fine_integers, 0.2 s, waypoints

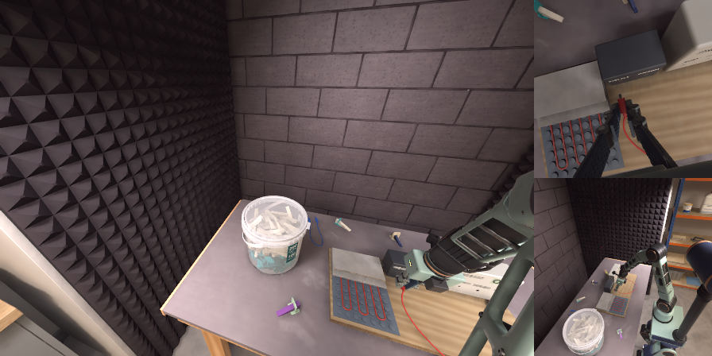R 447 -180 80, 29 -1 -96, 0 -100 1, 13. Base. Camera 8 159 658, 84 23 -49, 26 -96 0
44664,-17984,8047,30981,-3,4664,1345,0,0,0

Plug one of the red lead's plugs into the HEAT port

44879,-18007,7615,30971,-16,4762,0,-1,-24,0
